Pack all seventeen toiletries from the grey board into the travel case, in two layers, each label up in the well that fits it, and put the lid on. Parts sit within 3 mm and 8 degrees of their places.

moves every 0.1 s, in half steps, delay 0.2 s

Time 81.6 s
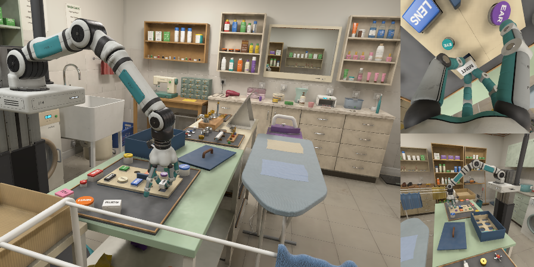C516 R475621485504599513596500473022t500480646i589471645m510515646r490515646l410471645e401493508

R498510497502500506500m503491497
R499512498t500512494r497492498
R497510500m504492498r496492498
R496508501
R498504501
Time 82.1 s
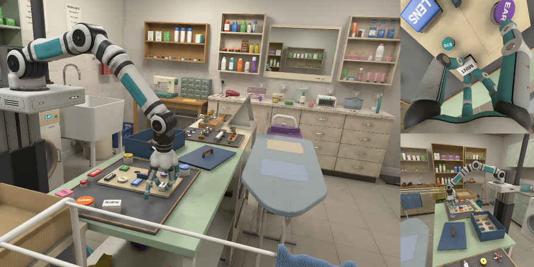C516 R475623485501599514596503473023t500480647i589471645m510515645r490515646l411471645e402496508

Rm504492498r496492498
hold
R497498500
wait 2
Rt500508496m501496499r499496499
Rt500502499m501499500r499499500
Rt500499500m501500500r499500500
Rm501500500r499500500
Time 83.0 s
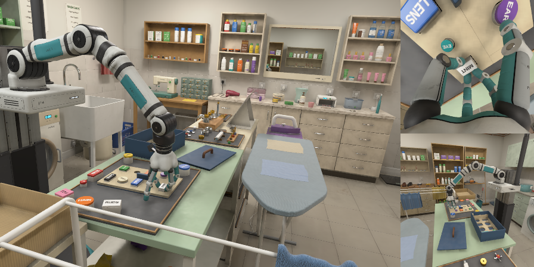C516 R475625485501599514596503473023t500479647i589471645m511516646r489516646l411471645e402497508

Rt500499500m501501500r499501500
Rr499501500
Rt500497499m503503499r497503499
R497492500500502500500t500493499i510497495m505506500r495506500l490497495
R497466500498506501500t500492500i516495491m506507501r494507501l484495491
R495440496498514504500t500495500i518494488l484495490
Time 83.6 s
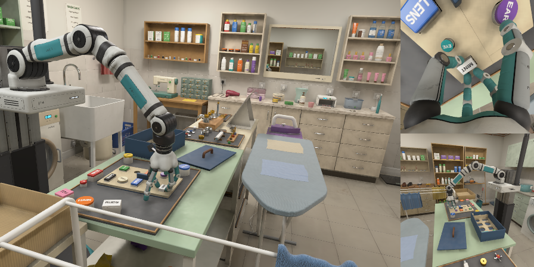C516 R475624485501599514596503472030t500476647i589471645m513518646r487518646l411471645e402497508

R481430482496530505500i512496491l488496491
R464440465494544509500i509497492m501502500l491497492
R446464448494552509500i506498495r499501500l493498494
R434488435492552509500
R429498428492552509500
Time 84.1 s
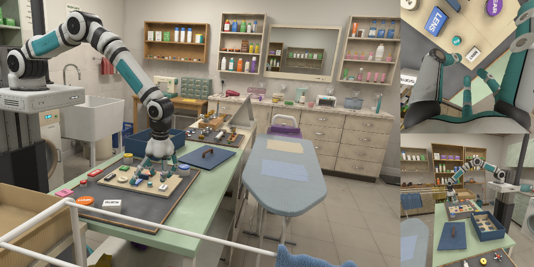C516 R470611480499599511586506449045t500469646i609465632m518525647r482524647l391464632e398487508

R429500428492552509500i501499499
R429502428490552507500
R429502428492552506500
R427504429491552504500
R430510433489550506500
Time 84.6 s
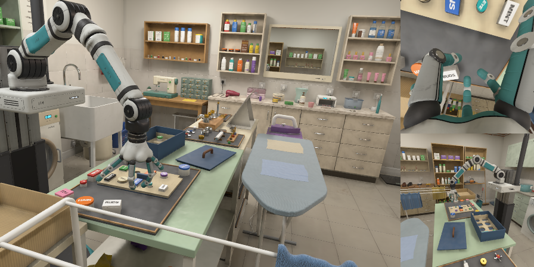C516 R452611461496600504551506414046t500469646i612463629m518525647r482525647l388464629e391481501

R447522449491540504500
R466530468494528502500
R484522485
R492506496498504501500
hold
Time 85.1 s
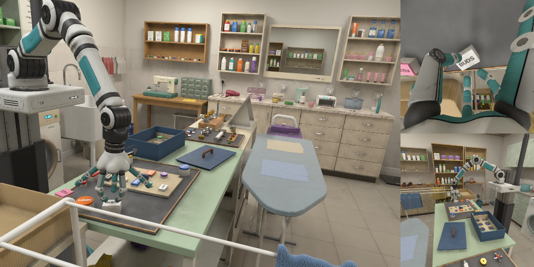C516 R438616447494600500516501401046t500469646i612463629m518525647r482525647l388464629e386481493

hold
hold
hold
R500500503
hold
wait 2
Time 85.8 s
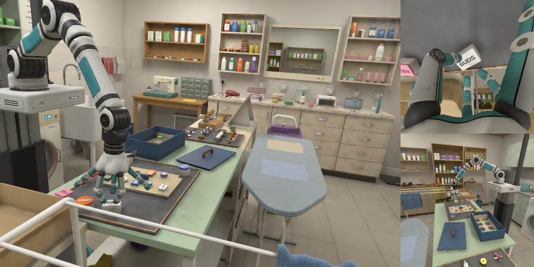C516 R438616447493600499516500401046t500469646i612463629m518525647r482525647l388464629e386482493

R498512501t500497500m502502500r499502500
R498526501
R498532501t500498500
R498526501
R498514501
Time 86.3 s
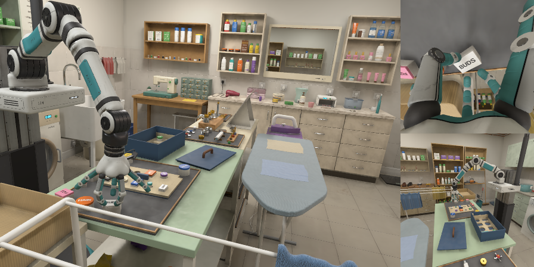C516 R438619448493600499516500401049t500467646i612463629m519526647r481526647l388464629e387484492

hold
hold
hold
R497498500499498498500t500503500m498497500r502496500
Rt500505500m497496500r503495500
Rm497496500r503495500
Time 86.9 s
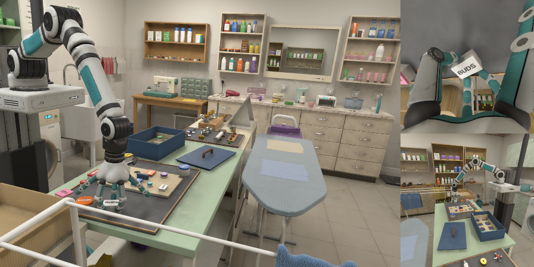C516 R438623448493600499516500401051t500467646i612463629m520527647r481527647l388464629e388486492

Rt500505500m497496500r503496500
Rt500501500m500499500r501499499
R500494503t500506497i498501502m497496498r504495497l502500501
R499464508500502500500t500511495i494502505m494492496r507491495l506502505
R500434520500506500500t500515493m492489494r508488494l506502505
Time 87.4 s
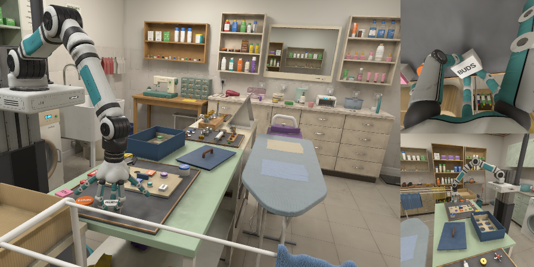C516 R438623447494600499517500401041t500471647i612463629m517523647r484523647l388464629e387486492

R503420548500510500500i494502505l506502505
R506428575500510500500t500515493i494502505m495490495r506487494l506502505
R511442594500510500500i494502505l506502504
R510454604501510502500i494502504m496491496r505488494l506502504
R510466607501512502500i494502504l506502504
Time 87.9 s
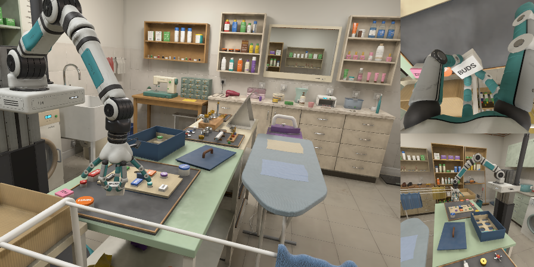C516 R439609457494600499511499401037t500473646i605466635m514521645r486522646l395466636e384473499

R508474608501512502500i494502504m496490496r505487495l507502504
R510480610502510499500i493502504r504487495l507502504
R511482612502510499500i494502503m497490496l507502504
R511484612502510499500
R510488610501512502500i496502502l504502502
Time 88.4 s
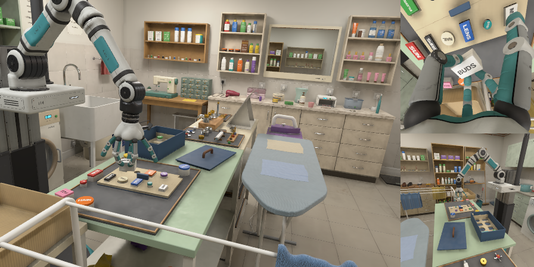C516 R442600486493600499501499400037t500473646i596468642m514521646r486521646l405469642e383463515

R510492610501512502500
R511492612502510499500
R510494610502510499500
R510494610502510499500
R510496610502510499500i499500500m498490496r503486494
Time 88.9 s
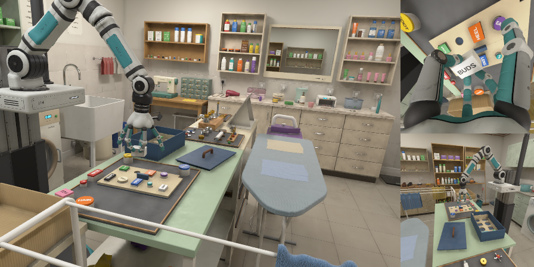C516 R446597516493600500491499400037t500472646i590471645m514521646r485521646l411471645e384459529

R510498610503512500500
R510500610503512500500
R510500610502510499500
R510502610502510499500
R510506610502510499500m499489496
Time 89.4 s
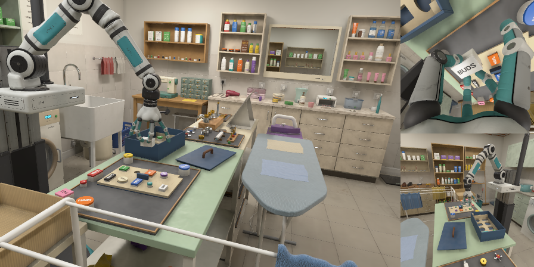C516 R449597546493600501480499402037t500472646i589471645m514521646r485521646l411471645e385459543

R510510610502510499500
R508514608501512502500
R510520607501512502500
R510528604502510499500
R507544597502510499500
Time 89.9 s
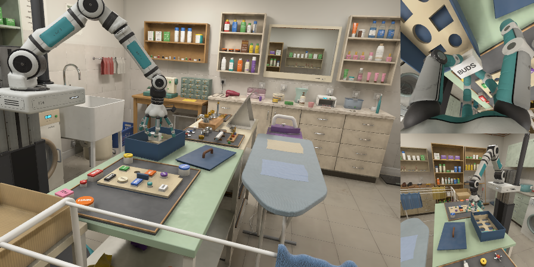C516 R453600576493600501471499404037t500472646i589471645m514521646r485521646l411471645e388464558

R505558584502510499500m500489496r502486494
R502568553502508499500
R501566524502506499500
R498542504
hold
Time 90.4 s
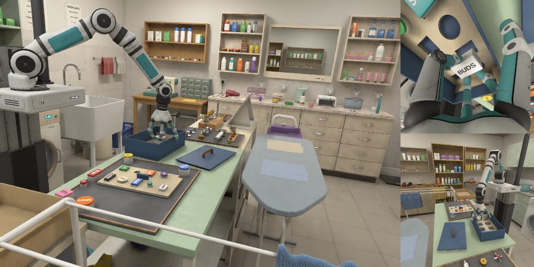C516 R456613599493600502462499407037t500472646i589471645m515521646r485521646l411471645e394477571

hold
hold
R499498498
hold
R498500497502500499500t500514493m501491497r500487495
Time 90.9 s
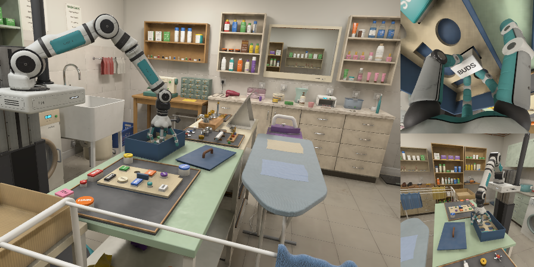C516 R456619600494600502461500408037t500472646i589471645m515521646r485521646l411471645e396481572

R496504495503502498500t500513494m502492498r499488496
R496508495503502498500m503493498
R496512498t500513495m503493499r499489497
R497514500t500512495m504494499r499490497
R497518500
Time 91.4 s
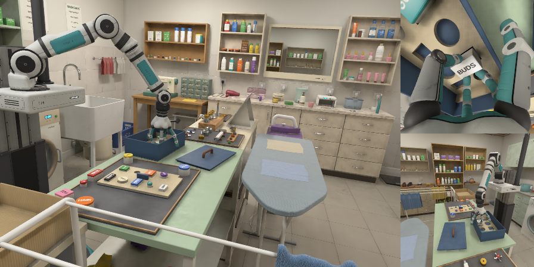C516 R456620600495600504460501408037t500472646i589471645m515521646r484520646l411471645e396481571

R499514498
R499506498
hold
Rr499491497
hold
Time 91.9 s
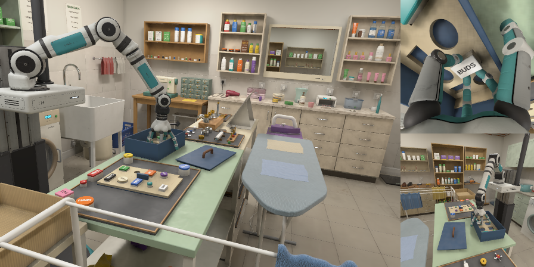C516 R456624600495600504460502408038t500472647i589471645m516521646r484520647l411471645e398483572

R497498500t500506497m501497499r500495498
Rt500499500m500499500r500499500
Rm501500500r499500500
Rm501501500r499501500
Rt500500499
Rt500499500i502499499m502502500r498501500l498499499
Rt500495500i503499499m504505500r496504500l497499499
Rt500495500i513496493m504506500r494507500l489496494
R496480498502496499500t500497500i516495490m503504500r496505500l487496492
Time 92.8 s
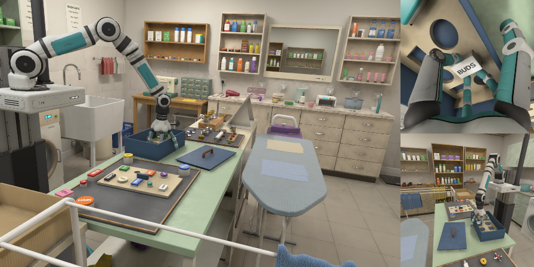C516 R456624600495600504460502408042t500469646i589471645m517523646r484523647l411471645e398483572

R496450495502488499500i515495490m501502500r499503500l487496492
R491428484502480499500i511496491l488496492
R482422469500470497500i508498494l491497493
R470432450500464497500i505498496l494498494
R462452436499464498500
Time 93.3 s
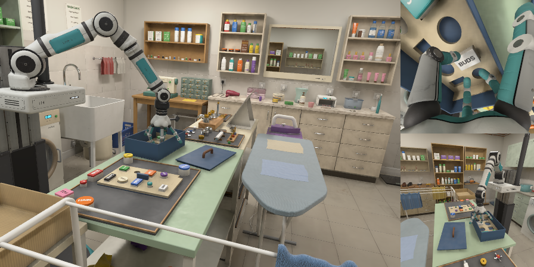C516 R455616599495600505468503405054t500465647i607465634m521528646r479528647l394466635e394477570

R458472424500464500500
R456486421500464500500l498499499
R453494417499464498500
R453498417499464498500
R453498417499464498500
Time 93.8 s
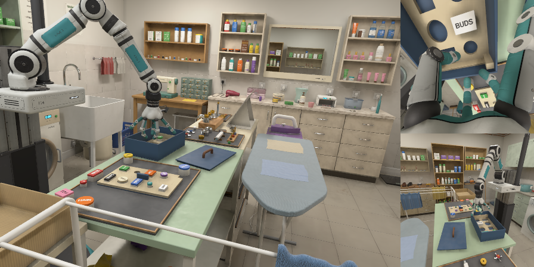C516 R446605582496600504501504400054t500465647i612463629m520528646r480529647l388464629e386463560

R455500419500464497500
R455500419500464497500
R453500417499464498500
R453500417499464498500
R452502419499464498500
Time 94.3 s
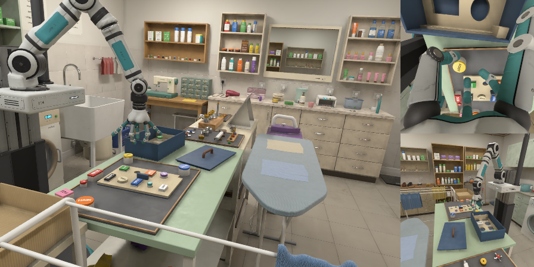C516 R434605560497600503534504406054t500465647i612463630m520528646r480529647l387463629e381456550

R455502419499464498500
R455504419497462500500
R455504419497462500500
R453506417499464498500
R453508417499464498500
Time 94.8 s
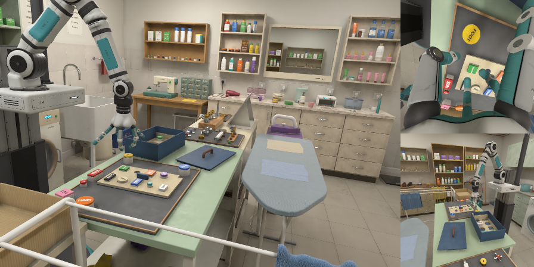C516 R422606538498600502564502423054t500465647i612463630m520528646r480529647l387463629e377452539

R455510419499464498500
R456514421497464500500
R454520422497464500500
R461530431497468500500
R473542453497474500500
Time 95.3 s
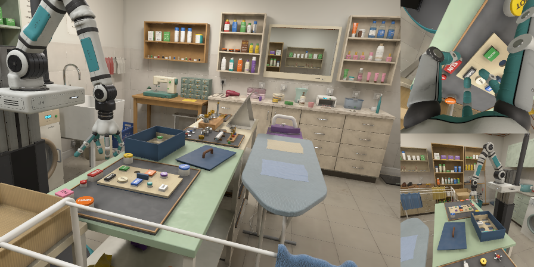C516 R410609517499600501586501449054t500465647i612463630m520528646r480529647l387463629e374451527

R484540475499484498500
hold
R496502498498498501500
hold
R500498500500500500500
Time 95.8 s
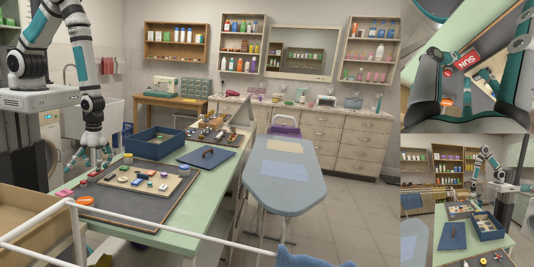C516 R404617506500600500594500466054t500465647i612463630m520528646r480529647l387463629e378457518

hold
R499500498
hold
R497508500t500504500m498498500r502497500
R497526500499502498500t500507500m496495500r504494500
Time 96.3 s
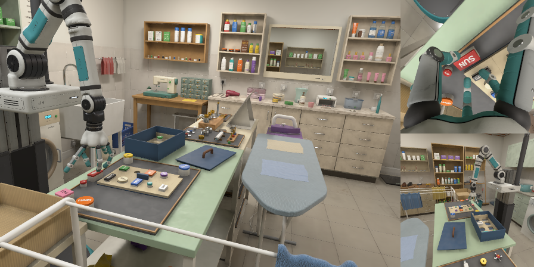C516 R404617506499600500594501467054t500465647i612463630m520528646r480529647l387463629e378457518

R497536500t500510500m494493500r506492500
R499530498t500511500m493491500r507490500
R497516500t500503499m499498499r502497499
R497504500502498499500t500507497i498501502m497495498r504494497l502501502
Rt500511494i495502504m495492496r505492495l505502505
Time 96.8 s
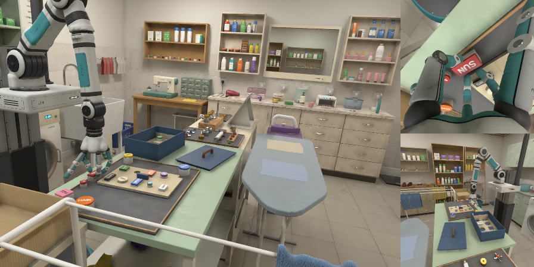C516 R404623506500600499594500466036t500475647i612463630m515521647r485521647l387463629e382462516

R497500500500500500500t500514493i493503506m493490495r507490494l506502505
Ri494502505l506502505
Rt500513493i494502505r506490495l506502505
R498480501499504498500i494502505m495491495l506502505
R501452504499514498500i494502504r505490495l506502505
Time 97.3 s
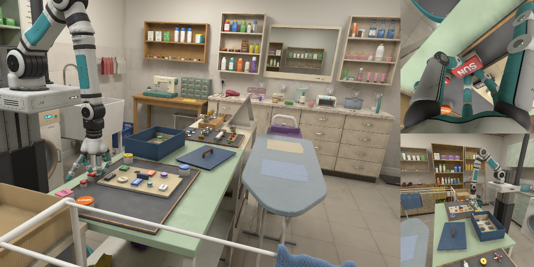C516 R404624506500600500594500467029t500478645i606466635m513519645r487519645l393466635e383462515

R504430515498524501500
R507422530498530501500
R512428546498534501500i496501503m496490495
R515438561497536500500i494502503r504490495
R519450573497536500500i496501502
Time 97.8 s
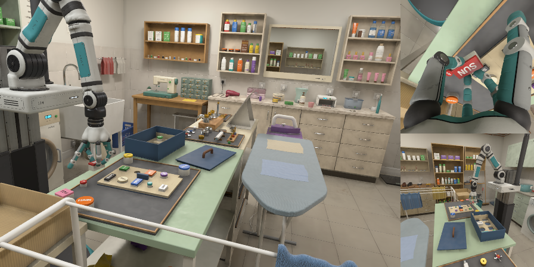C516 R405611509500600498588499452029t500478645i599468640m512519645r488519645l400468640e374453522

R521460579498536501500i499500500
R523470580498536501500i498501501
R524476582499536498500
R524480582499536498500
R524482582499536498500i497501501r504489495
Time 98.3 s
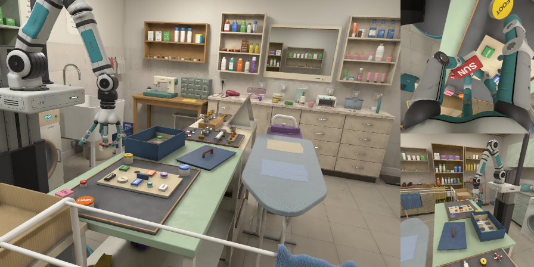C516 R411599528498600495567498426029t500478645i594469643m513519645r488519645l400468640e366445537

R523488585499536498500
R523490585499536498500
R523492585497536500500
R523494585499536498500
R523498585499536498500
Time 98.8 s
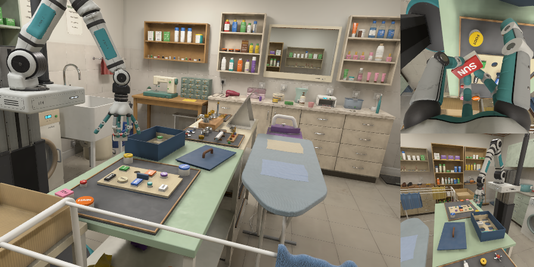C516 R418595551498600493539494408029t500478645i590471645m513519645r487518645l400468640e367446548

R523498585498536497500
R523504585498536497500
R522512583498536497500i499500500m497490495r503489495
R523526578498536497500
R521540572498536497500
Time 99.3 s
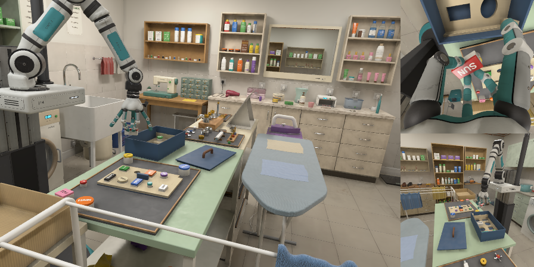C516 R425595574497599490507491401029t500478645i590471645m513519645r487518645l400468640e371450559

R514556559498536497500
R511570544498534497500
R508574527498530497500
R501570512498526497500
R498552504499518496500
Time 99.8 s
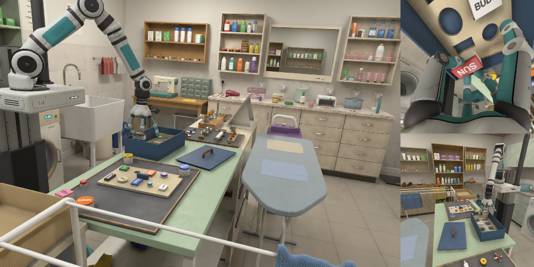C516 R430608592495599488474487404029t500478645i589471645m513518645r487518645l400468640e381462572

R497524500m498489496
hold
hold
hold
hold
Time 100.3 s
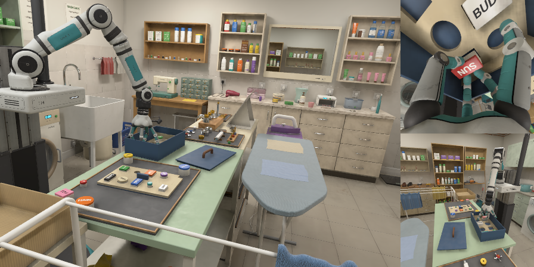C516 R431619594495599487461486409029t500477645i589471645m513518645r487518645l400468640e387470576

hold
R498496497
Rt500514493r502489496
hold
R497498500
hold
R497502500t500512494m499490496r501491496
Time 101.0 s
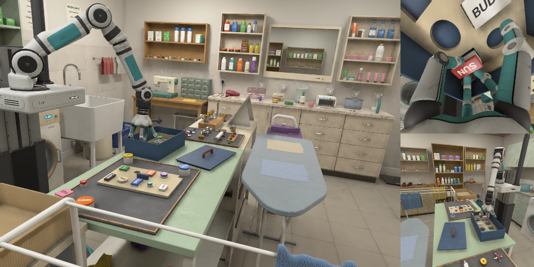C516 R431619594495599487461487409029t500477646i589471645m513518645r487518646l400468640e387470575

R496508498498498501500t500511495m499491497
R496512498m500492497r500492497
R497514500t500510495
R499510498t500510495r499493498
Rm500493497
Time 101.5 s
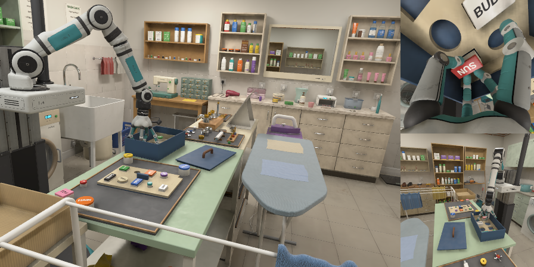C516 R431621594495599487462486409029t500477646i589471645m513518646r487518646l400468640e387472576

hold
R497498500
Rt500510496
Rm501493498
Rt500507496m500495498r500495498
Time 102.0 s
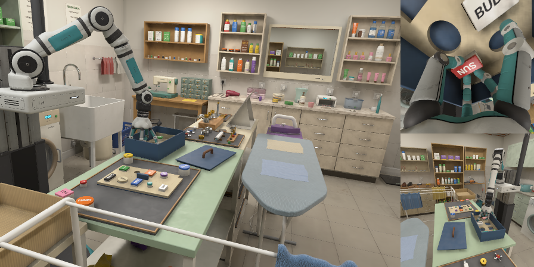C516 R431623594495599487462486409029t500477646i589471645m513518645r487518646l400468640e388473577

Rt500503499m500498500r500498500
Rt500500499m500501500r500501500
Rt500499500r499501500
Rm501501500
Rt500499500r499501500
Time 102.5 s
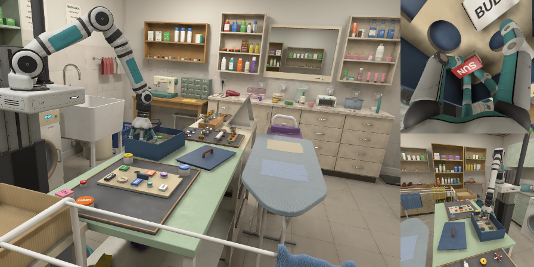C516 R431623594495599486462486409031t500476647i589471645m513519646r487519646l400468640e388473577

Rt500497500i503499499m503503500r497503500l498499499
Rt500495500m503503500r496504500
R496492498t500497500i504499498l498499499
R498466497503500500500i508497496m502502500l495499496
R497436492t500499500i513496492r499502500l492497493
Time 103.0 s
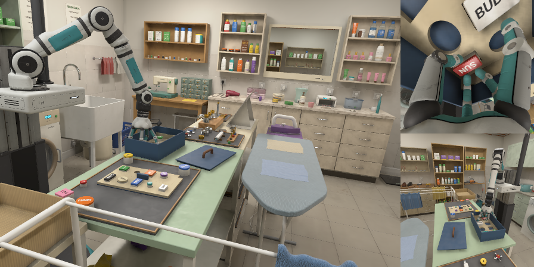C516 R431623594495599487462486409038t500472646i591470644m515521646r484522646l400467640e388473577

R491418474i513496492m501502501
R483418453502500499500i512496491l492497493
R476446428504500499500i509497493
R469478408i506498494l496499496
R469496398502498499500
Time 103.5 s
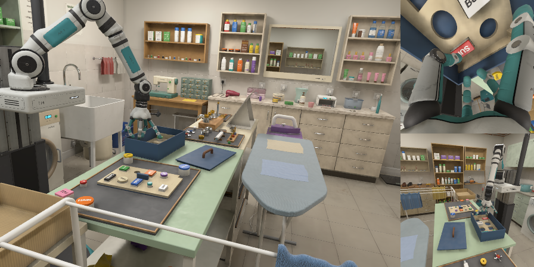C516 R429607589495599488462488408044t500470647i606466635m517524646r482524646l392465633e380461570

R468498397502498499500i501500499
R466500398502500499500i504499496
R466500398502500499500i504499496
R466500398502498499500
R466502398502498499500i504499496
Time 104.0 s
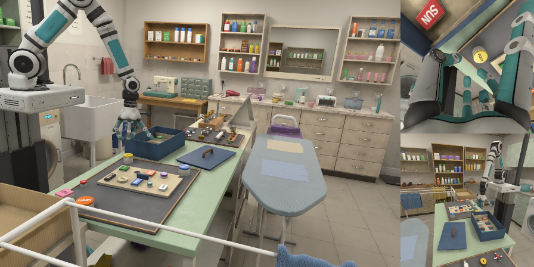C516 R421605563496600492462491408045t500470647i610465632m518524647r482524646l388464629e376453555

R468502399502500499500i504499496
R468502399502500499500
R466504398502500499500
R466506398502498499500
R468506399502498499500
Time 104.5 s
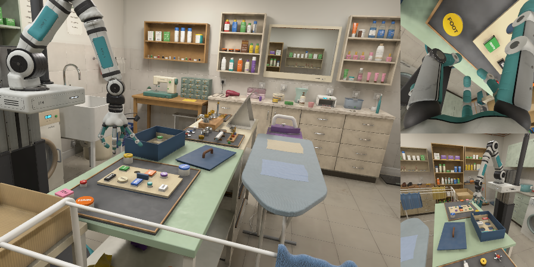C516 R413605536498600495463494407045t500470647i610465632m518524647r482524646l388464629e373450540

R469508398502500499500
R469510398502500499500
R466514398502500499500
R468522399502500499500
R471530407502498499500
